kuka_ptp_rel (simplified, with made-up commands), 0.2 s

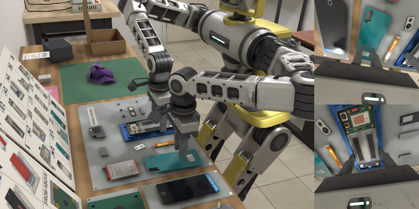R joints 110 2 -115 103 -74 64 -82, 343 44 25, 0 0 -100, -9 -100 0, 72. L joints 108 61 -112 124 -86 80 -124, 359 233 50, 0 0 -100, -9 -100 0, 23. Torso joints 361. Base. Camera 694 853 596, -34 -80 -50, -92 39 0

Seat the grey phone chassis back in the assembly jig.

R: PTP_REL {A1 -0.14, A2 -0.06, A3 -0.12, A4 -0.03, A5 -0.15, A6 -0.12, A7 0.05}
R: GRIP(69.0)
